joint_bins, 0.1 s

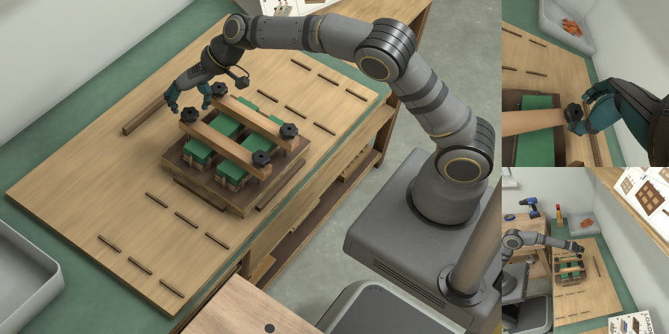R joints -22 39 -19 81 54 41 -71, 594 155 165, 0 0 -100, 70 72 0, 48, tips 13 9 104, 18 70 105, 3 70 105. Torso joints 545. Base. Camera -111 1003 1326, 34 -53 -78, -80 -60 6

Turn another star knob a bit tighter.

128 129 127 128 130 128 127 152 128 128 128 128 128 128 128 128 128 128 128 128 128
